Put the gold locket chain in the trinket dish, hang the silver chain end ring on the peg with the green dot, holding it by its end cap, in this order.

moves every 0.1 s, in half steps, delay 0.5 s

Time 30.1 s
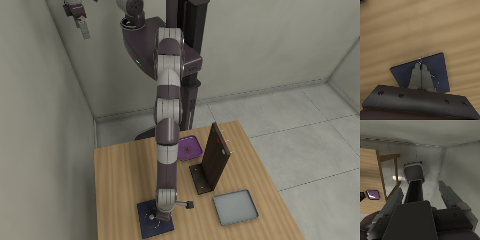C551 R396640485499600500448500585094e440543520 L496740315498600500479499402001e496635365

hold
hold
hold
hold
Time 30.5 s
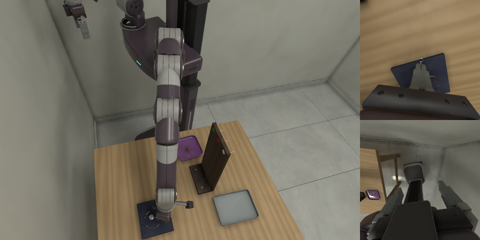C551 R396640485499600500448500585094e440543520 L496740315499600500479499402001e496635365

hold
L500502504
L500498504
L500496504
L500492504
L500484504
L500478502
L500478502
L500480500
L500488502
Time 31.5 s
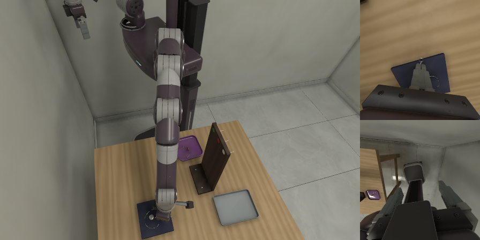C551 R396640485499600500448500585094e440543520 L496740315498600500479500402000e496634365

hold
hold
hold
hold
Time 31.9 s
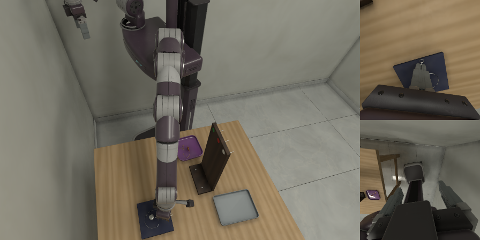C551 R396640485499600500448500585094e440543520 L496736315498600500479499402001e496629365

hold
hold
hold
hold
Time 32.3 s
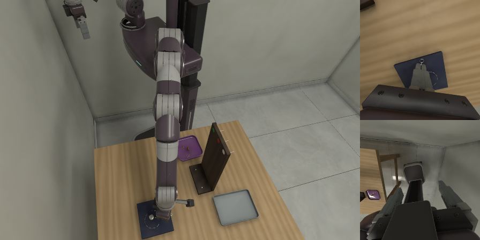C551 R396640485499600500448500585094e440543520 L496735315498600500479500402001e496629365

hold
hold
hold
hold
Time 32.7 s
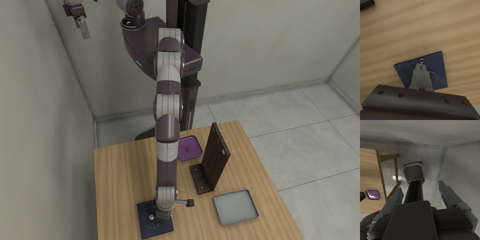C551 R396640485499600500448500585094e440543520 L496735315498600500479500402001e496629365

L500488502
L500476502
L498456502
L496436504500498502500
L488414503498494502500
L482398500494490504500
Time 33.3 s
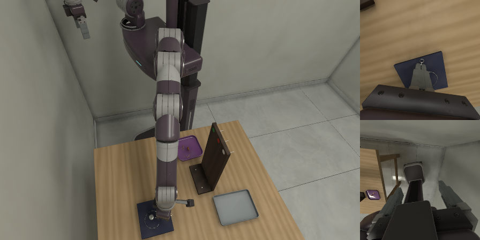C551 R396640485499600500448500585094e440543520 L496735315498600500479500402001e496628365

L472390498493484509500
L466384497491478511500
L466384497491474513500
L468384497489470517500
